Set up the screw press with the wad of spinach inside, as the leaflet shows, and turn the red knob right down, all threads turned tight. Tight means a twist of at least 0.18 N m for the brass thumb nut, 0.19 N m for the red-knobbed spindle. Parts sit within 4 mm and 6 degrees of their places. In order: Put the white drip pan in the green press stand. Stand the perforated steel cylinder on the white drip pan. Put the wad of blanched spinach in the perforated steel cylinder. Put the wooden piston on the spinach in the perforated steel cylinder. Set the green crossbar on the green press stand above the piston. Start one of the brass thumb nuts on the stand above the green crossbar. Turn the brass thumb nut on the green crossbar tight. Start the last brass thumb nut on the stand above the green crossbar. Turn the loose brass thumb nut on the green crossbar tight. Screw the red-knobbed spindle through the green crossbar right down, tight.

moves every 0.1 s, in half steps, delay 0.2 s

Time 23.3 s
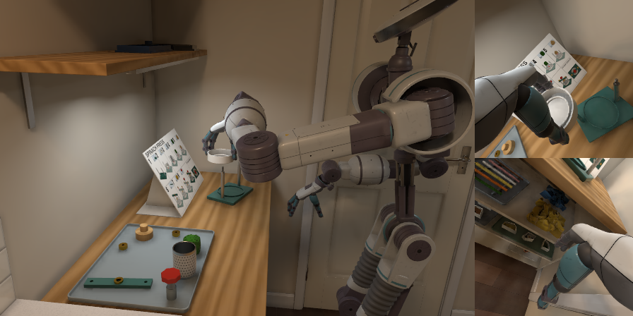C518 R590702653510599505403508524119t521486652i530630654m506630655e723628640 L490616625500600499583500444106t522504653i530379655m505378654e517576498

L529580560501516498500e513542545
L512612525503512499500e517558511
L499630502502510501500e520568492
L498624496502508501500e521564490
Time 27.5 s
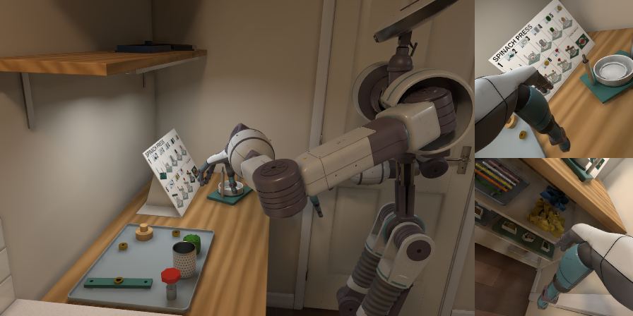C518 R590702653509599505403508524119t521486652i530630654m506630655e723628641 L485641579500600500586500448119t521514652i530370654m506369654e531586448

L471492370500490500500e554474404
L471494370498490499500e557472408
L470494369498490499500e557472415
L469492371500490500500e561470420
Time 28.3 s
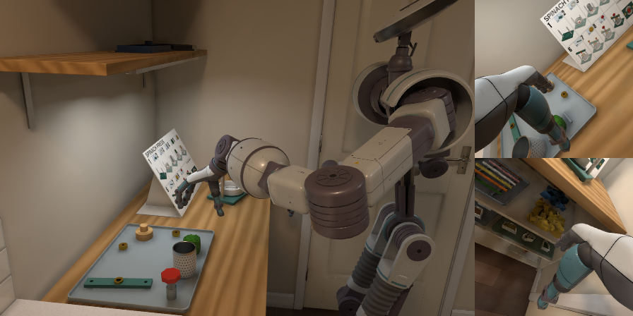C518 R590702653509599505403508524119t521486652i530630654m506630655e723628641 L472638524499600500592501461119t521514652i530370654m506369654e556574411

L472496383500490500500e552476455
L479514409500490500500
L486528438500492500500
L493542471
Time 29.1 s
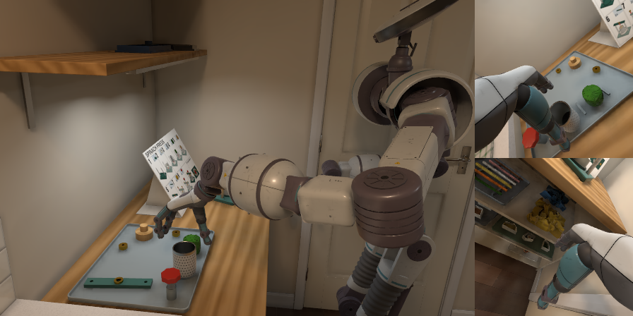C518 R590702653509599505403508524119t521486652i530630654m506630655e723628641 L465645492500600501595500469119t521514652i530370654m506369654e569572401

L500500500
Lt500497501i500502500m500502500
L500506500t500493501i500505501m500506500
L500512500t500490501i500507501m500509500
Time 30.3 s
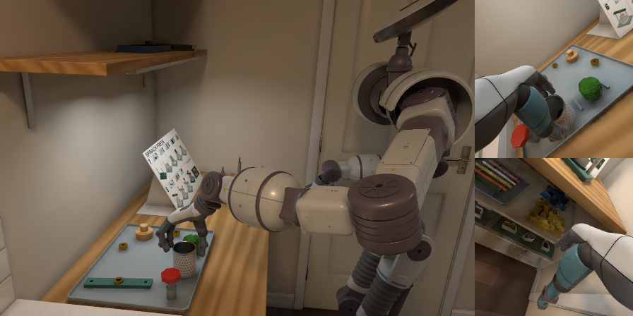C518 R590702653509599505403508524119t521486652i530630654m506630655e723628641 L465654492500600500595500469084t521494653i530390655m506389654e568575402

Lt500503500
hold
Lt500498500i500502500m500502500
L500500500500498500500t500493500i500506500m500505500
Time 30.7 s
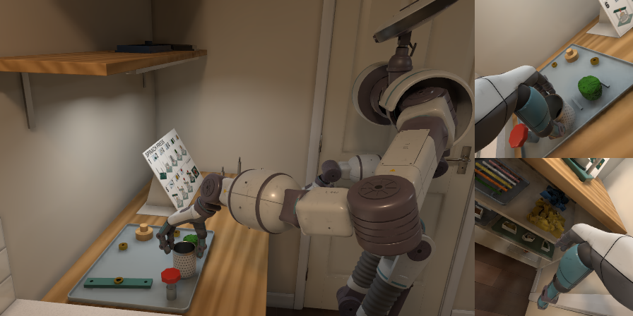C518 R590702653509599505403508524119t521486652i530630654m506630655e723628641 L466655492500600500595500469080t521491653i530391655m506391654e569576402

Lt500490500i500509500m500508500
Lt500489500i500510500m500510500
Li500505500m500511500
Lt500497500m500501500
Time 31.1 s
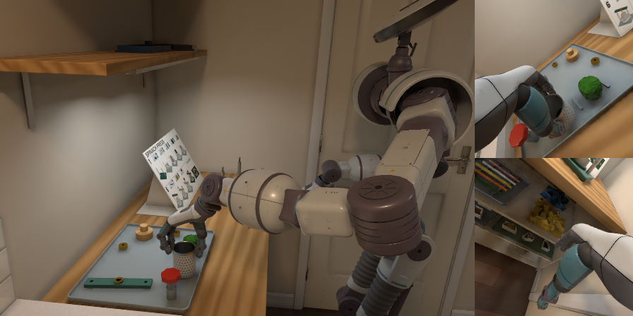C518 R590702653509599505403508524119t521486652i530630654m506630655e723628641 L466655492500600500595500470066t521484653i530399655m506397654e569576402

Lt501483498i500511499m500504499
Lt502470494i500519497m500508498
L500496500t502466493i499521497m500511498
L500484500500502500500t502465492i499524495m501514497e498486499
L500466500e498478496
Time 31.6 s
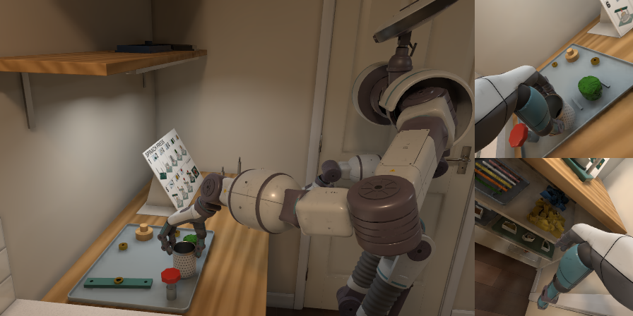C518 R590702653509599505403508524119t521486652i530630654m506630655e723628641 L466655492500600500595500470061t521482653i530401655m505399654e569576402

L499444502500504500500
L504434508498506499500t503465492i499524496
L508428534500506500500
L517436569500508500500
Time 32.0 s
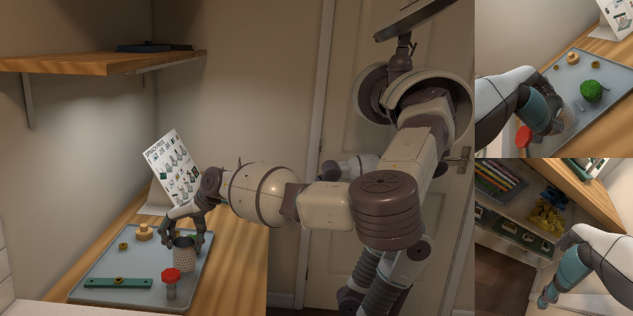C518 R590702653510599505403508524119t521486652i530630654m506630655e723628641 L466647492500600500595500468061t521482653i530402654m506400654e568571401

L522454601500508500500
L524464619500508500500e442506543
L526472626498508499500e436508553
L526470623500508500500e434510559
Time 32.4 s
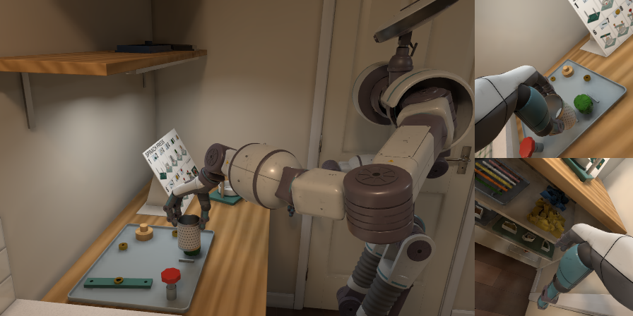C518 R590702653509599505403508524119t521486652i530630654m506630655e723628641 L469635508500600500593500463061t521482653i530402654m506400654e560571407

L528470624500508500500e435510565
L529474623501508498500e433510571
L529470625500510500500e434508576
L529474625500508500500e436508582
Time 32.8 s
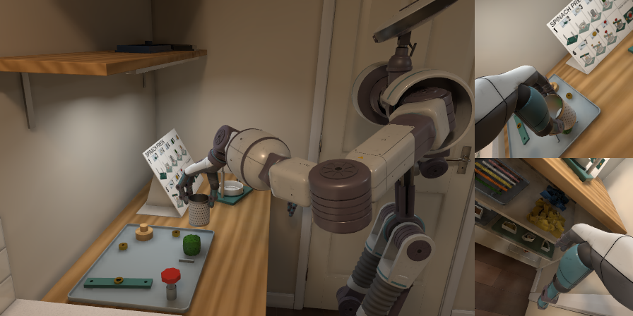C518 R590702653510599505403508524119t521486652i530630654m506630655e723628640 L475629535500600500590500457061t521482653i530402654m506400654e546573420

L526470626502508501500e437504588
L528470624500508500500e441502593
L529472623500508500500e442502598
L528468624502508501500e446496603
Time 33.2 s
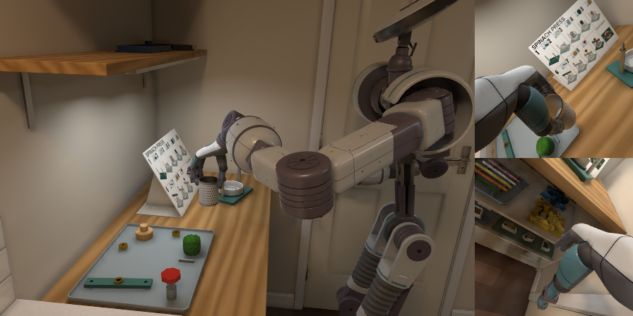C518 R590702653510599505403508524119t521486652i530630654m506630655e723628640 L481623561500600500588500452061t521482653i530402654m506400654e533574439

L528474624500508500500e451496606
L528470624500508500500e455492610
L528470624502508501500e462490611
L529472623502508501500e466490612
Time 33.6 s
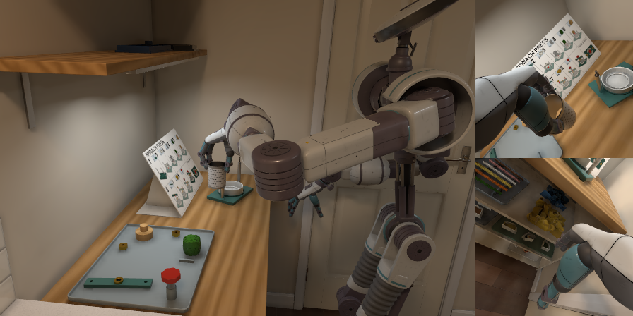C518 R590702653509599505403508524119t521486652i530630654m506630655e723628640 L487617587500600500585500447061t521482653i530402654m506400654e522573461

L529470623502508501500e471488615
L529470623500508500500e479486618
L529474625500508500500e485486620
L529484623502510501500e493488615
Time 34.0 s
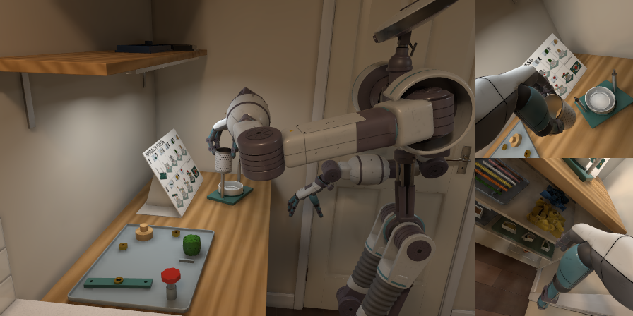C518 R590702653510599505403508524119t521486652i530630654m506630655e723628640 L493611613500600500582500442061t521482653i530402654m506400654e516571486

L524524608502510501500e502510595
L518564584502510501500e510532572
L510600545502510501500e513552535
L502610516502508501500e514560504
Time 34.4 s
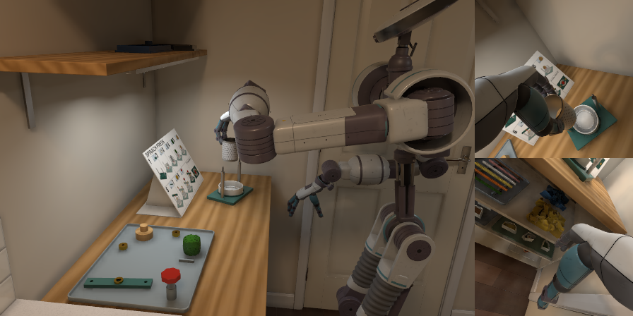C518 R590702653509599505403508524119t521486652i530630654m506630655e723628640 L498612638500600499577499437061t521482653i530402654m506400654e516572507

L498604496502506501500e514558490
L499586494e514548490
L499566497502502501500e512534493
L500550500
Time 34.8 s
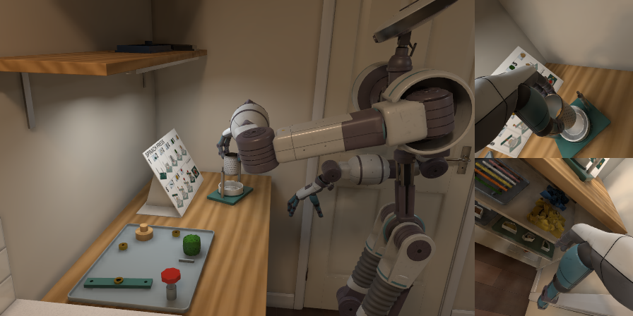C518 R590702653510599505403508524119t521486652i530630654m506630655e723628641 L499633642500600499574500433061t521482653i530402654m506400654e519583508

L500528500
hold
hold
L501498498
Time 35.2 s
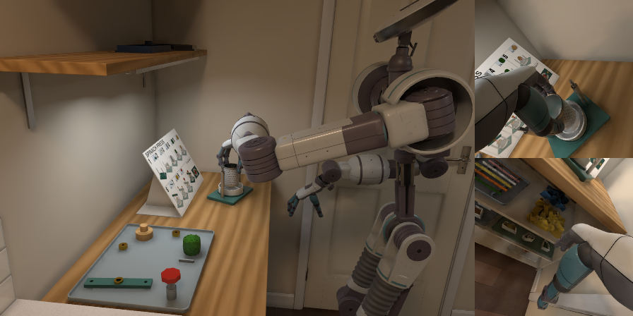C518 R590702653509599505403508524119t521486652i530630654m506630655e723628641 L499642642500600500573500432061t521482653i530402654m506400654e520586508

L501502498
L501512498
L501524498
L501526498
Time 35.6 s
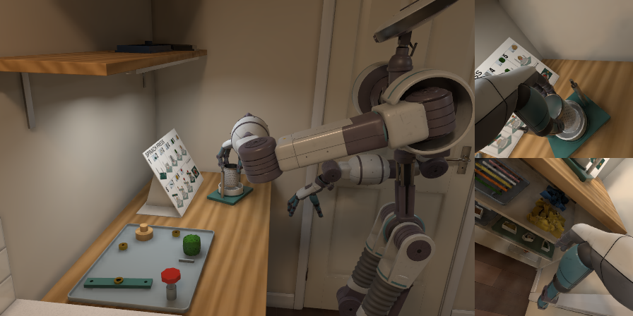C518 R590702653509599505403508524119t521486652i530630654m506630655e723628641 L499643642500600500574500432061t521482653i530402654m506400654e520587507

L501522498
L500516500
L500514500
L500510500
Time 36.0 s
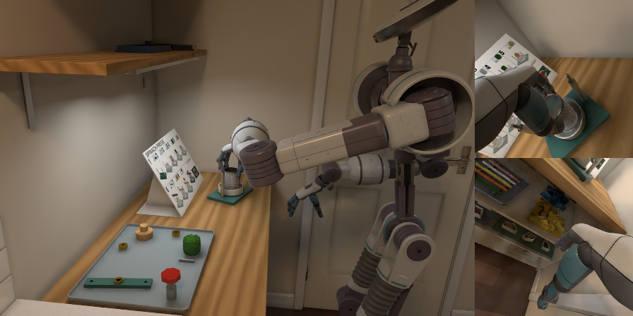C518 R590702653509599505403508524119t521486652i530630654m506630655e723628641 L499648641500600500574500432061t521482653i530402654m506400654e521590507

L500508500
L502506501
L502506501
hold
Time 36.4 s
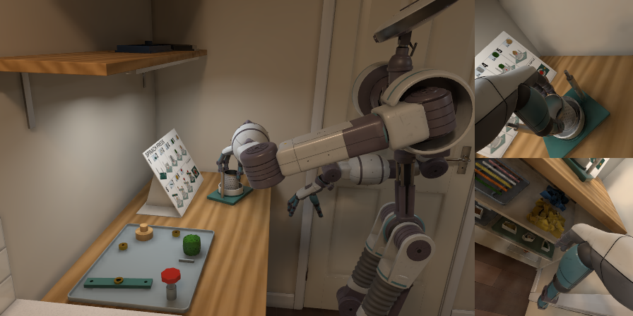C518 R590702653509599505403508524119t521486652i530630654m506630655e723628641 L499650641500600500574500432061t521482653i530402654m506400654e522591507

hold
Lt503474495i499518497m500510498
Lt501491499i500506499m500503499
Lt500501500i500499500m500499500
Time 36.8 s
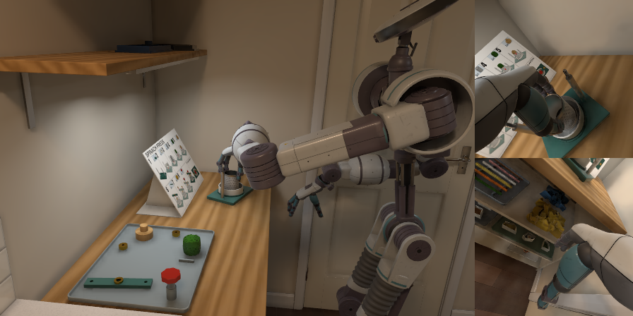C518 R590702653509599505403508524119t521486652i530630654m506630655e723628641 L499650642500600500574500432061t521482653i530402654m506400654e522591507

L500498500
L500484500i500499500m500499500e493486500
L499468497t499500500e491478499
L495452489500498500500t500502500i500497500m500497500e489472491
L485448476500496500500t500507500i500493500m501493500
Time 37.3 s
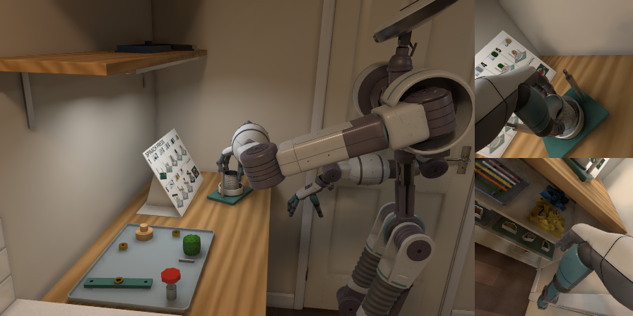C518 R590702653510599505403508524119t521486652i530630654m506630655e723628641 L499649642500600500574500432066t521484653i530399654m505398654e521589507

L467468444500494500500t500509500i500491500m500491500
L451490415500492500500t500506500i499495500m500495500
L437502393499490497500i499499500m500499500e500492406
L435504389499490497500m500502500e502488403
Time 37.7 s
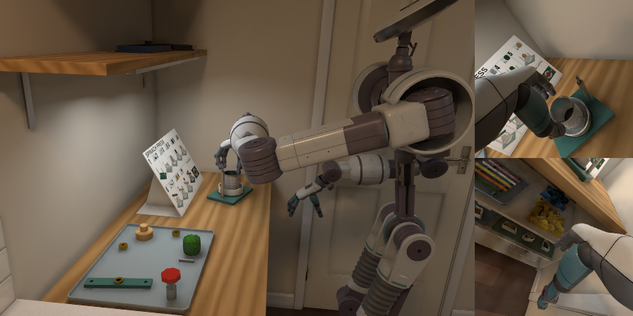C518 R590702653509599505403508524119t521486652i530630654m506630655e723628641 L495640634499600500576501435081t521492653i530391654m506390654e519586497

L433502388500492500500i500501500e507488403
L437504388500492500500e513492405
L439500387500490500500e516488407
L442502382500490500500e521488408
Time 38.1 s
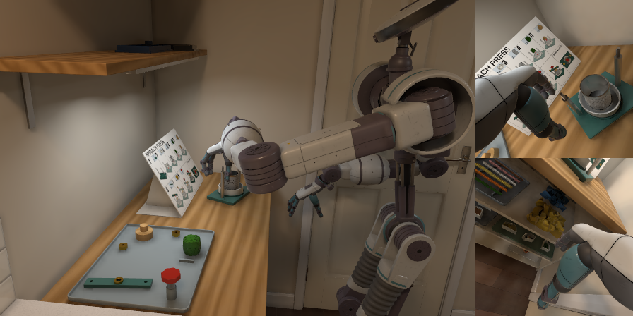C518 R590702653509599505403508524119t521486652i530630654m506630655e723628641 L481642610500600500580500440081t521493653i530392654m506391654e521584477

L452506377498490499500e525490406
L464504375498490499500e530490405
L474502374500490500500e537488402
L485502372500490500500e543488399
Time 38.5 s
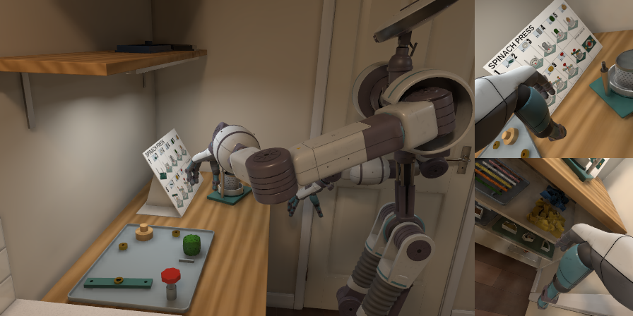C518 R590702653509599505403508524119t521486652i530630654m506630655e723628641 L470642585500600500584500446081t521493653i530392654m506391654e526581457

L493504370500492500500e549488401
L500504370500492500500e554486401
L500502370498490499500e558484406
L502504371498490499500e562484411
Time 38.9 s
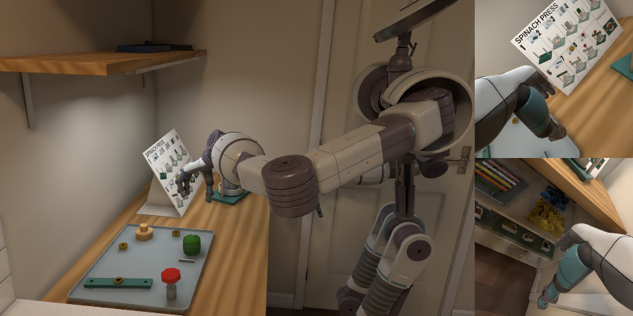C518 R590702653509599505403508524119t521486652i530630654m506630655e723628641 L467643558500600501587501451081t521493653i530392654m506391654e537579435

L501502376500492500500e563480417
L503508384498492499500e561482427
L502522410498492499500e548492450
L500534440500494500500e532502471
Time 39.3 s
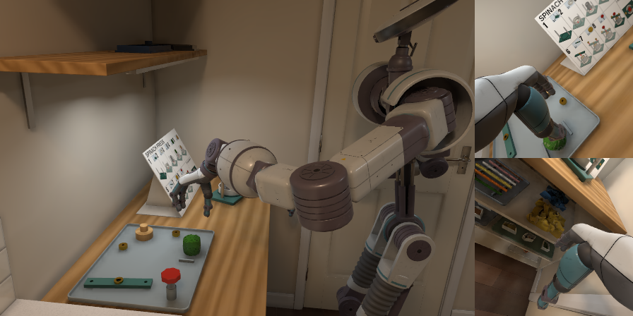C518 R590702653509599505403508524119t521486652i530630654m506630655e723628641 L467643531500600500590501457081t521493653i530392654m506391654e550575417

L500546471500496500500
L498544492
L497522501
hold
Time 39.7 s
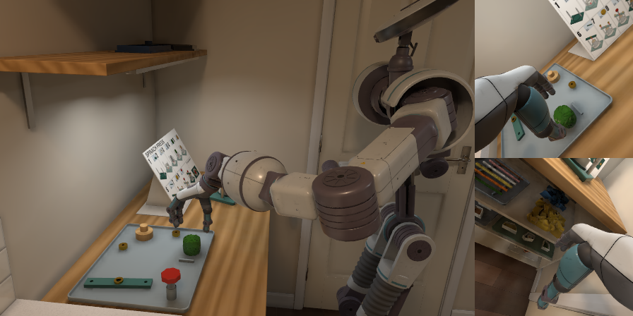C518 R590702653510599505403508524119t521486652i530630654m506630655e723628641 L468651519500600500592500461081t521493653i530392654m506391654e555577413

L502500501
hold
hold
hold
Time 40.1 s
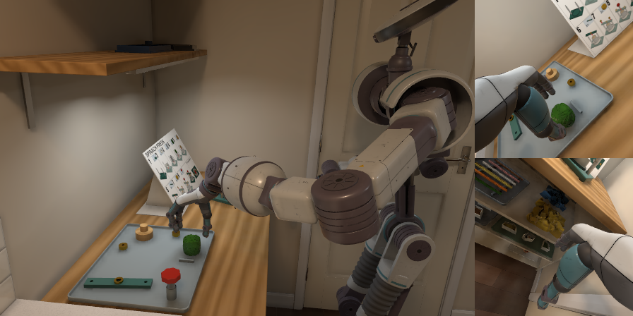C518 R590702653509599505403508524119t521486652i530630654m506630655e723628641 L467653519500600500592500461081t521493653i530392654m506391654e555578414

L501510503t500497500i500504500m500504500
L502520504t500495500i500505500m500505500
L503532502i500505500m500505500
L500536500t500499500i500501500m500501500
L500536500t501493500i500505500m500502500
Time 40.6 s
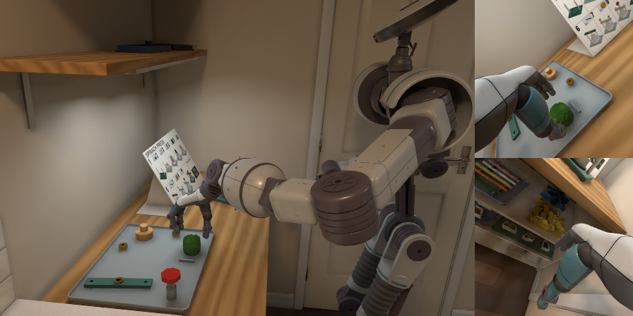C518 R590702653509599505403508524119t521486652i530630654m506630655e723628641 L468655520500600500592500461074t521490653i530396654m506395654e555579414

L500528500t500499500i500501500m500501500
L500516500t500498500i500502500m500502500
Lt500501500i500498500m501500500
Lm500499500
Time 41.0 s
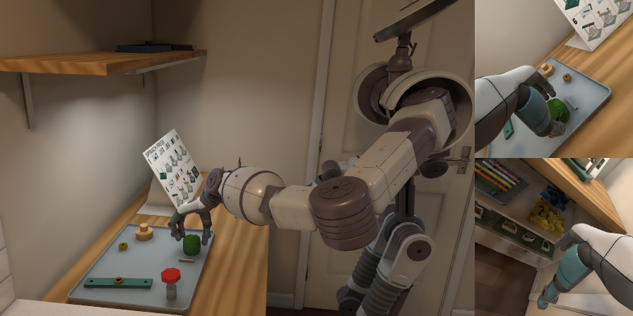C518 R590702653509599505403508524119t521486652i530630654m506630654e723628641 L468662520500600500592500461067t522486653i530399654m506397655e555582415

Lm500499500
Lt500499500i500502500m500502500
Lt500495500i500506500m500506500
L500500500500498500500t500492500i500509500m500509500
Lt500489500i500510500m500510500
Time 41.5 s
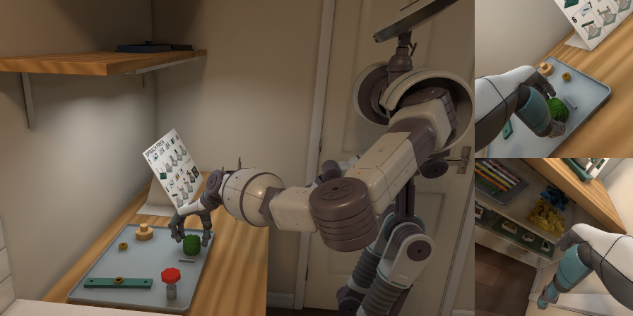C518 R590702653509599505403508524119t521486652i530630654m506630655e723628641 L468662520500600500592500461065t522485653i530400654m506400655e555582415

Lt500490500i500505500m500505500
Lt500501500i501500500m500500499
Lt500498499i500502499m500501499
Lt500496499i500503499
Lt500494499i500504500m500503500
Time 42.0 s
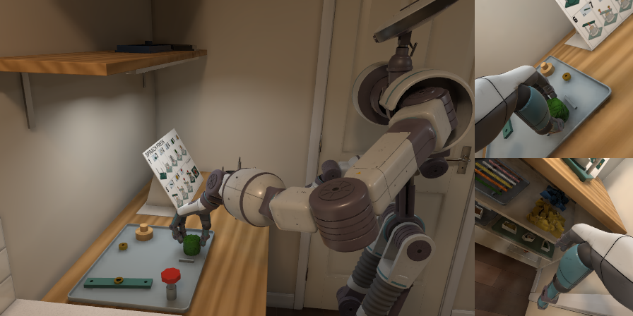C518 R590702653509599505403508524119t521486652i530630654m506630655e723628641 L468662520500600500592500462054t522480653i530406654m506405654e555583415

hold
L500496500i500504500m500503500
L500482500500502500500
L499466502e495478497
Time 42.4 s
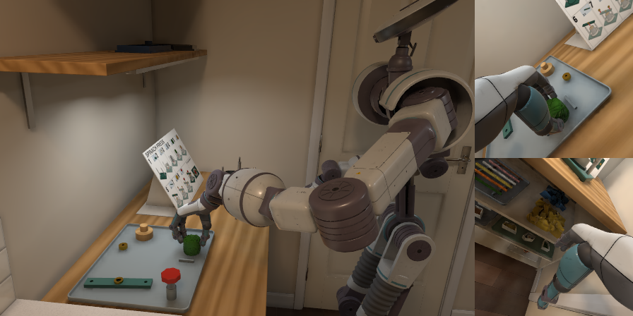C518 R590702653509599505403508524119t521486652i530630654m506630655e723628641 L468662520500600500592500462052t522479653i530407655m506406655e555583415

L503452514500504500500
L509446533501506498500
L518452563499508497500
L522456589498508499500
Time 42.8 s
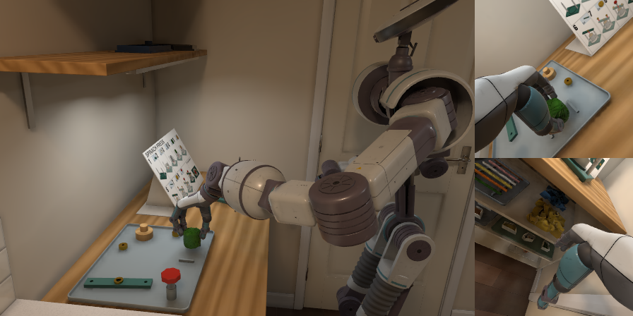C518 R590702653509599505403508524119t521486652i530630654m506630655e723628641 L469654523500600500591500459052t522479653i530407655m506407655e553579415

L526458612500508500500e449500555
L529456618500510500500e443498563
L531452619500510500500e443498570
L532454618500510500500e444500576
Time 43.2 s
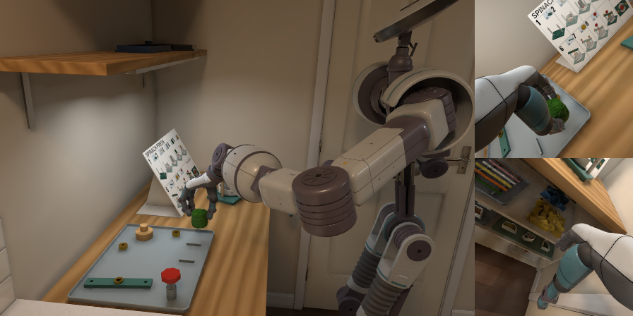C518 R590702653509599505403508524119t521486652i530630654m506630654e723628640 L474644544500600500588500453052t522479653i530407655m506407655e543578426

L529452618500510500500e444496580
L531454619500510500500e445494586
L531456619500510500500e449492591
L531452619500510500500e452488593
